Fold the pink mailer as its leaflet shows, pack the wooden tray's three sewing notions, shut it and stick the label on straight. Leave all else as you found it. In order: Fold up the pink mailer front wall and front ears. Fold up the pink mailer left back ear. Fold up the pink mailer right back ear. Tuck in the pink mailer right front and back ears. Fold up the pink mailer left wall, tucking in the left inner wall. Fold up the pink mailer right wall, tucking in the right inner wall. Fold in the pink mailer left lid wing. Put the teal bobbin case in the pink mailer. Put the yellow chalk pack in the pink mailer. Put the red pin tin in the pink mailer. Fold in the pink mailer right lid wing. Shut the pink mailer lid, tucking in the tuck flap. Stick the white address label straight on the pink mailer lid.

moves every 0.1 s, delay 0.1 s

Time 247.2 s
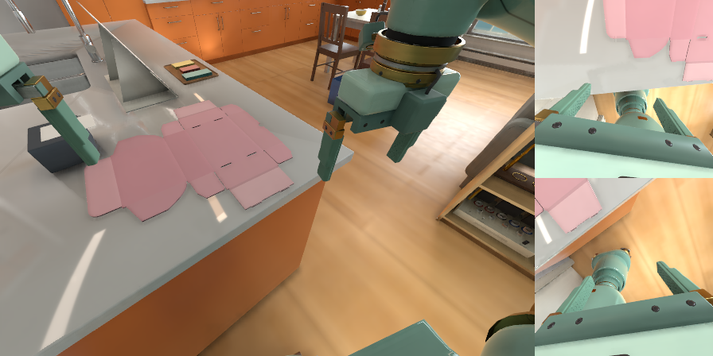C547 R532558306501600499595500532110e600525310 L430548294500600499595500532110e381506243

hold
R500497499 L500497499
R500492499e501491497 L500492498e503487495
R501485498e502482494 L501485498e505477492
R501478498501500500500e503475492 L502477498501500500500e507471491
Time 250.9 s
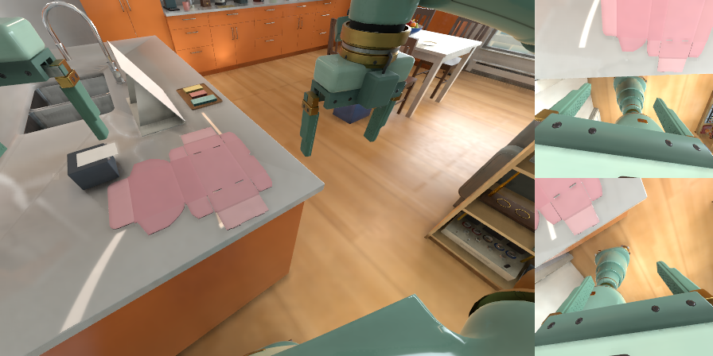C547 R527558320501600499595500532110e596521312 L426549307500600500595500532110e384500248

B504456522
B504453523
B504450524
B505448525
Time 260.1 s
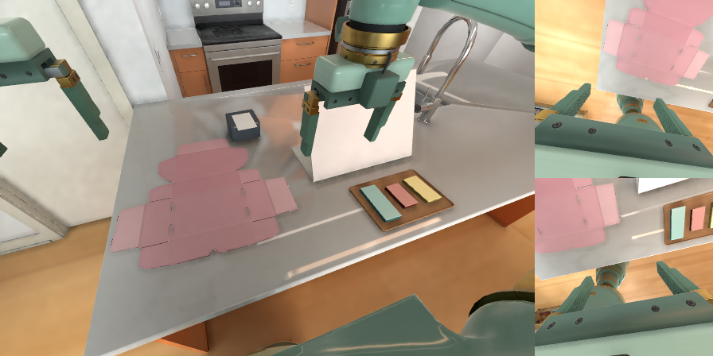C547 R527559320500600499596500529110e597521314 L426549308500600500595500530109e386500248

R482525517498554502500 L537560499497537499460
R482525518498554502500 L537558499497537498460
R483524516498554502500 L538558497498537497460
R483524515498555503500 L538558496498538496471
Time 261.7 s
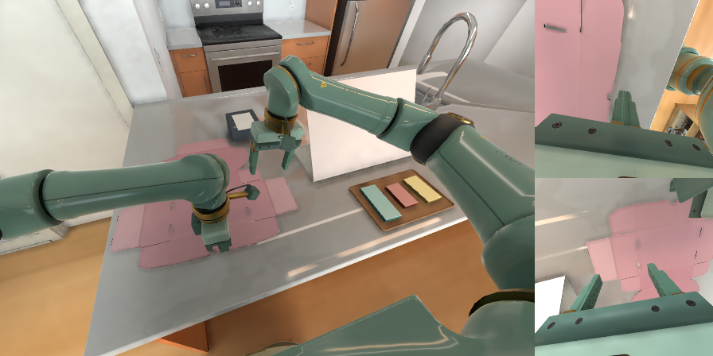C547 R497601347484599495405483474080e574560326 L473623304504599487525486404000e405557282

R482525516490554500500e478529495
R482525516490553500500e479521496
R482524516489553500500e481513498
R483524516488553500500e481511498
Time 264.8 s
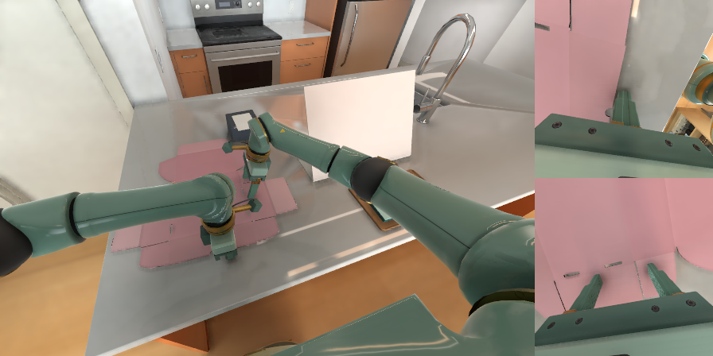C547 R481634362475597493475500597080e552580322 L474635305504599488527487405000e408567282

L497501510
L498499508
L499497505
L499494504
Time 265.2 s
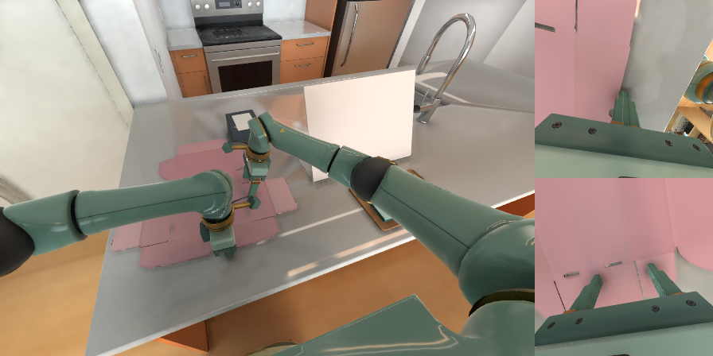C547 R481634362475597493475500597080e552580322 L473635307504599486527486405000e408566282

L499488506
L498482509
R501508500 L497477515
L495475520
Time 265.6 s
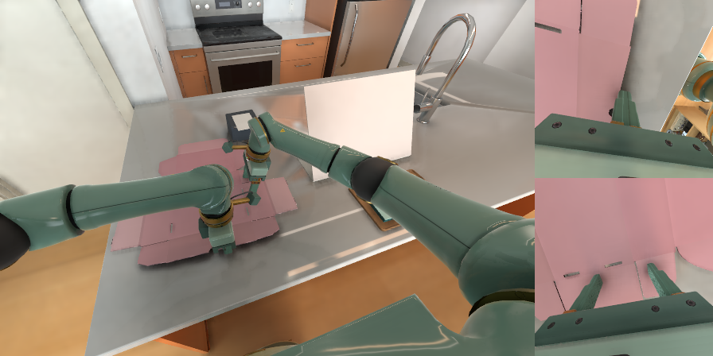C547 R481634362475597494475500597080e552580322 L473631307504599486527485405000e408564283

L493477526503500500500
L492481532505499501500
L492488537508499502500
L491498538510500503500
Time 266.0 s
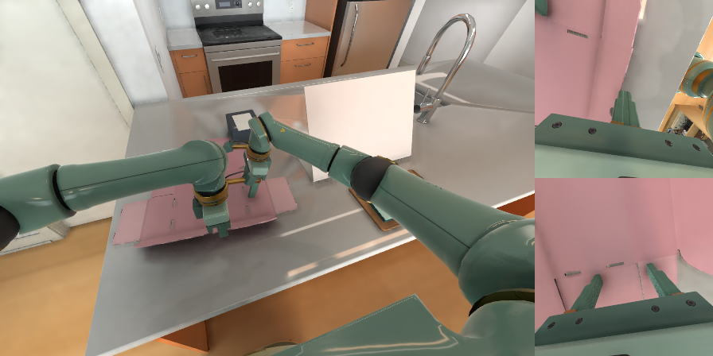C547 R481634363475597494475500597078e552580322 L471622315503599487527487405000e409557285

L491509534509500502500
L492511526507500501500
L494510518505500501500
L495510513
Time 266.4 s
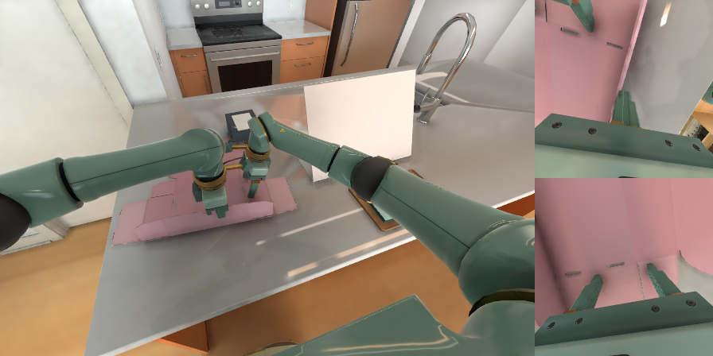C547 R481634362475597493475500597078e552580321 L467622328501600498527498404000e411558285

L496508508
L498503502
L501494491
L505487481
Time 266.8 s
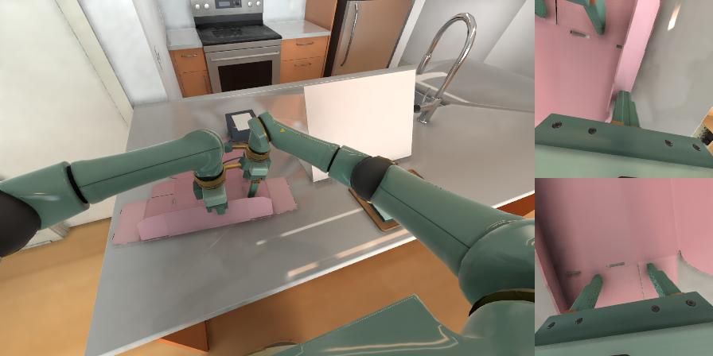C547 R481634362475597493475500597078e552580321 L466625331500600500527500404000e412560285

L507488474
L507492470500500500510
L497495464
L483496460500500500533
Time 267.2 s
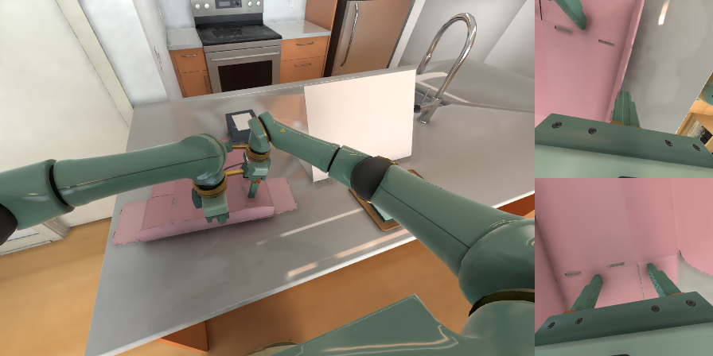C547 R481634362475597493475500597078e552580321 L469621321500600501527501404000e408556284

L464495459
L450493461499500500526e450495465
L442493464e447495456
L440493467499500501525e451495451
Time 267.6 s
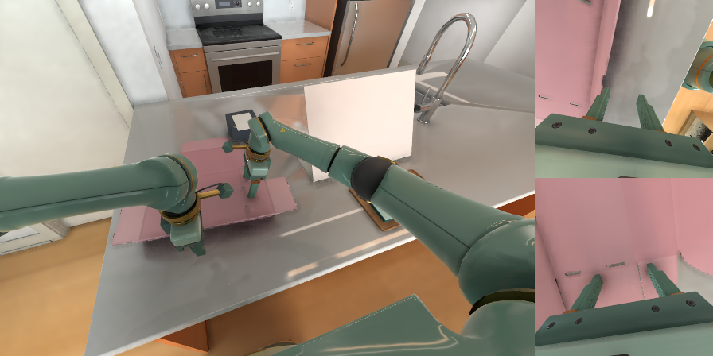C547 R481634362475597493475500597078e552580321 L456619304500600501527501404060e391554273

L439493469
L443493471
L464495481
L486498492
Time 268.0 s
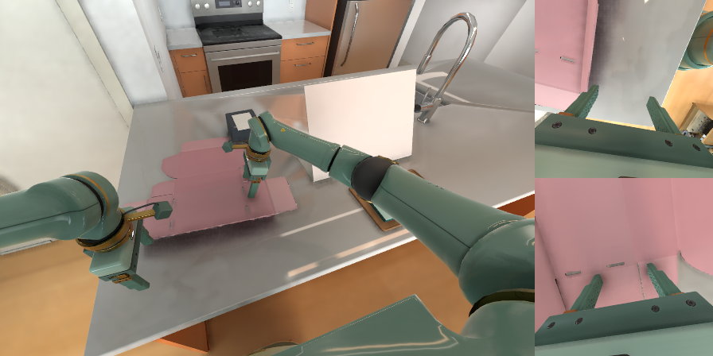C547 R481634362475597493475500597078e552580321 L432616291500600501527501404085e372551251

hold
hold
L497515506
L493528514
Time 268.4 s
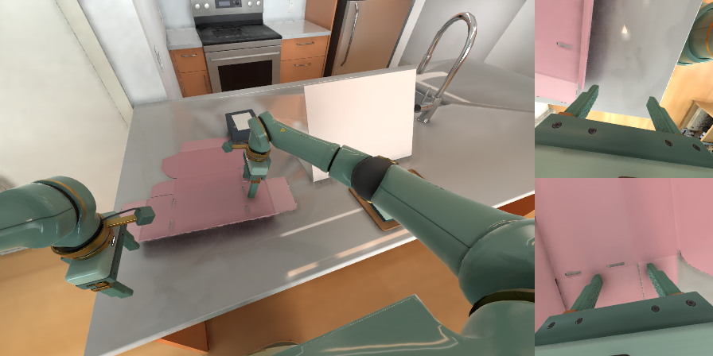C547 R481634362475597493475500597078e552580321 L428615289500600501527501404085e370551247

L491526523
L490515529
L492507534500500500500
L497503537
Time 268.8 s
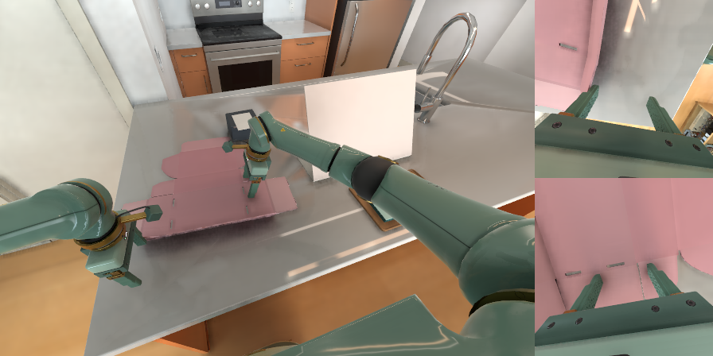C547 R481634362475597493475500597078e552580321 L425624298500600500527500404084e372556250

L509500537
L520499533
L530500523
L535500514501500500461
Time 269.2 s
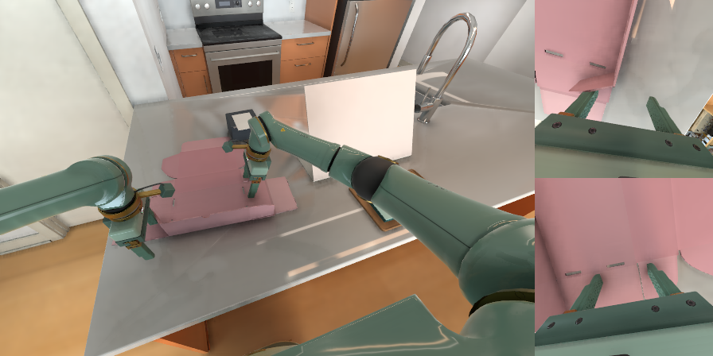C547 R481634362475597493475500597078e552580321 L428625313500600499527499404084e379558261

L532500511
L525499511500500500460
L514500510500500500475
L505500508
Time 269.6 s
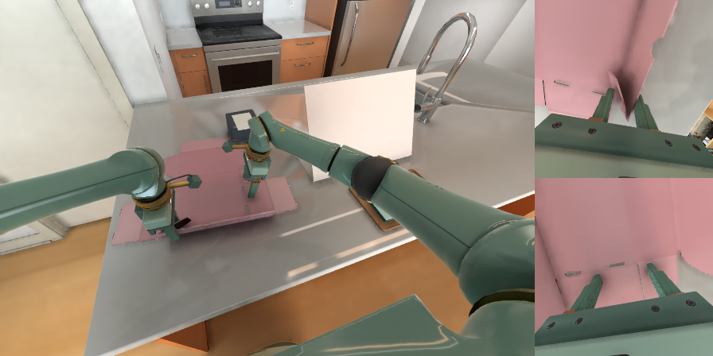C547 R481634362475597493475500597078e552580321 L440625318499600499527500404034e388558270

hold
hold
L500500501500500499490
L500500501500500499490
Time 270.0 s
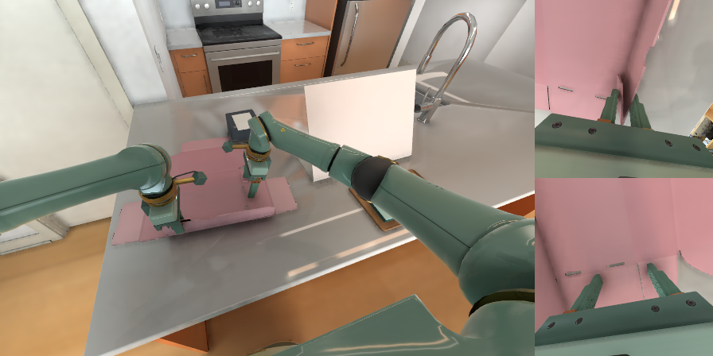C547 R481634362475597493475500597078e552580321 L442625320499600500527500404021e390558272

L500500500500500500494
L500500500500500500494
L500500499499500500495
L500500499499500500495
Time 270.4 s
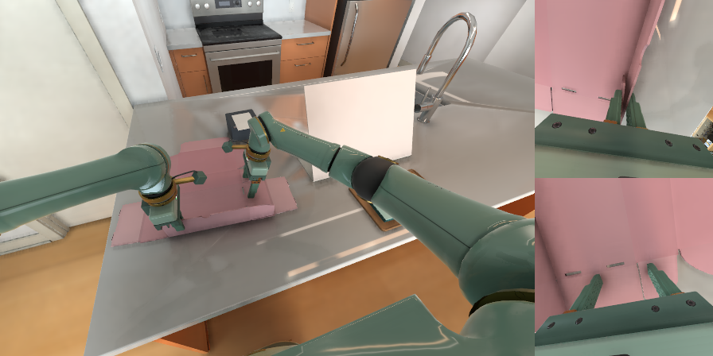C547 R481634362475597493474500597079e552580321 L442625321500600501527501404010e389558271

L500500498499500500495
hold
hold
R500495499
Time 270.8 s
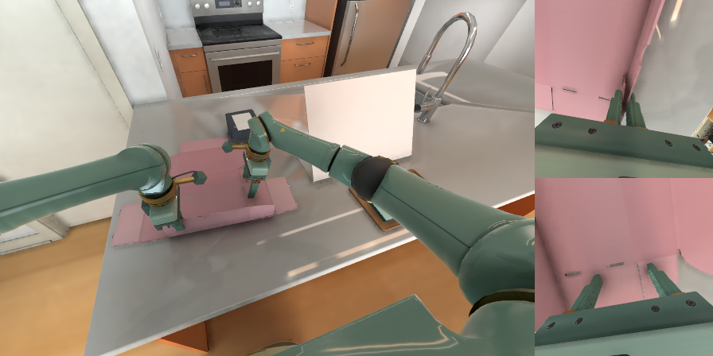C547 R481634362475597493474500597079e552580321 L442625321499600502528502404009e389558271

R500482499 L500500497
R500470500 L501500492
R501466497 L504500485
R505459489 L509500478
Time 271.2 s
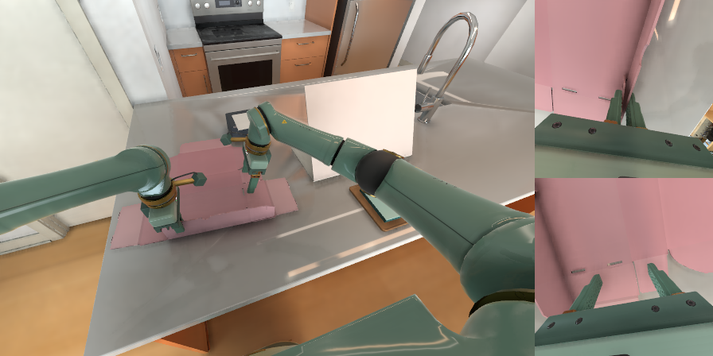C547 R481626361475597494475500597080e554577322 L442625318500600501528501404009e389558271

R511457478 L513500475499501500500
R520470462501499496500 L517500476
R527488447502498491503 L520500479
R530498440502497489500 L519500483
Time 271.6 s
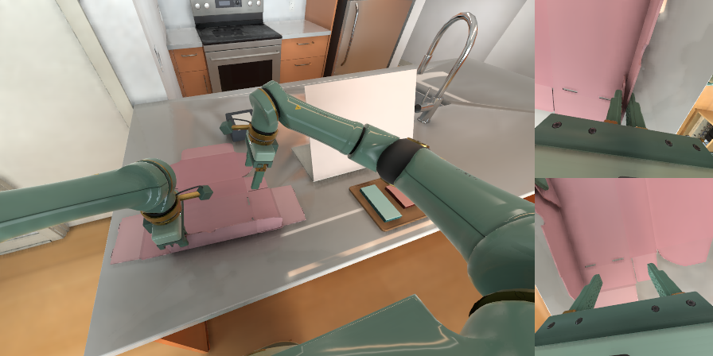C547 R487612350479598496474499597080e563572324 L448625309499600501527501404009e388558270

R531499438502497489504e527491498 L515500487
R531499437502497489500 L508500492
R531500438502498489500e515488500
R529503442501498492500e514492498
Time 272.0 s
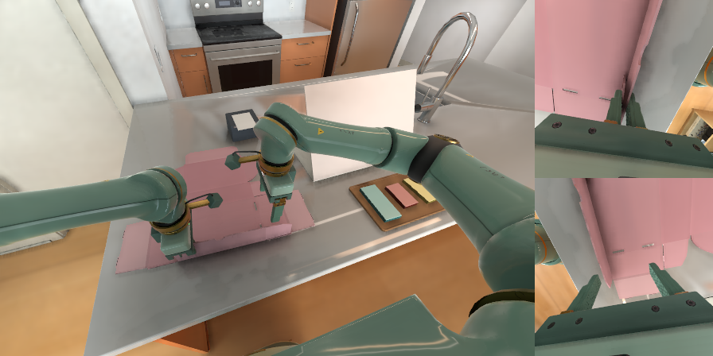C547 R500611324494600500471498596085e574569323 L453625304499600500527501404009e390557271

R528507446499499495500e514500495
R527510448 L501500500
R525510452
R516506469
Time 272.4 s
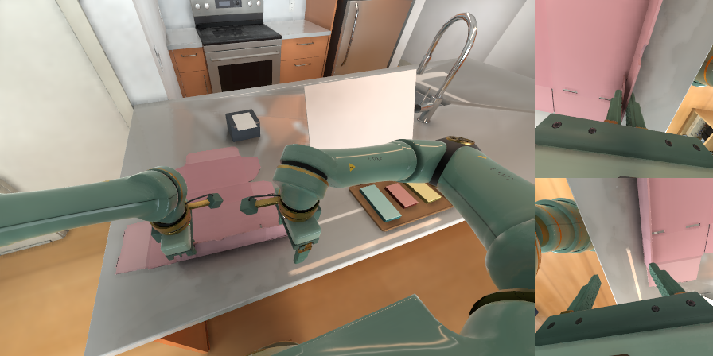C547 R512614302500600501470499595085e580569321 L453625304499600500527500404009e390558272

hold
R500501498
hold
hold
